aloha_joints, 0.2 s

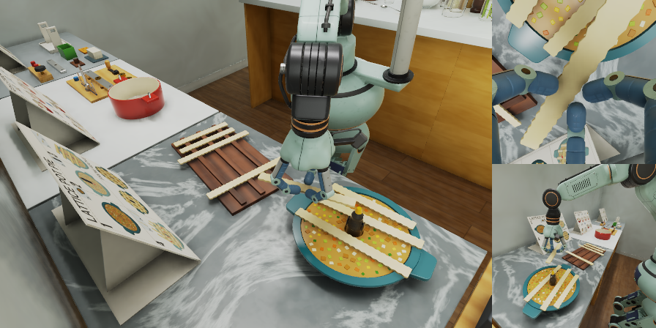R joints -32 42 69 -5 63 13, 514 322 157, -1 -1 -100, 94 35 -1, 21, tips 0 -24 133, 13 10 131, -13 10 130. Torso joints 286. Base. Camera 872 581 597, -49 -59 -64, -73 68 -7
[-0.557, 0.732, 1.212, -0.081, 1.103, 0.232, 0.15, 0.000, -0.024, 0.133, 0.013, 0.010, 0.131, -0.013, 0.010, 0.130, 0.286, 0.000, 0.000, 0.000]

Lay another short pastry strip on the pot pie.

[-0.616, 0.857, 0.992, -0.082, 1.194, 0.458, 0.04, 0.000, -0.018, 0.130, 0.012, 0.007, 0.129, -0.012, 0.007, 0.129, 0.286, 0.000, 0.000, 0.000]
